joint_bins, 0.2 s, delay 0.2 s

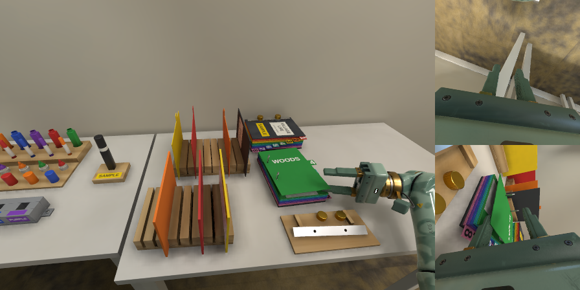R joints 17 30 35 85 143 -121 57, 464 -400 932, 48 85 -19, 7 18 98, 55. L joints -16 6 -13 119 38 -95 39, 294 149 662, 19 -22 -96, 8 97 -21, 28. Torso joints 288. Base. Head -12 37. Camera 171 -18 1337, 78 -17 -61, -21 -98 0

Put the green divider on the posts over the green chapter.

123 140 129 119 141 122 126 128 128 128 128 128 128 128 128 66 128 128 128 128 128 128
